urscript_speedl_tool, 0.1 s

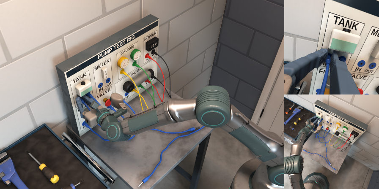R -256 929 897, -66 2 75, 75 4 66, 11. Base. Camera 2057, 0 71 70, 100 0 0

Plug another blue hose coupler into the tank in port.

speedl(in_tool([-0.004, 0.012, -0.007, 0.00, 0.00, 0.00]), a=5)
rq_move(180)
set_base([0.000, 0.000, 0.00])
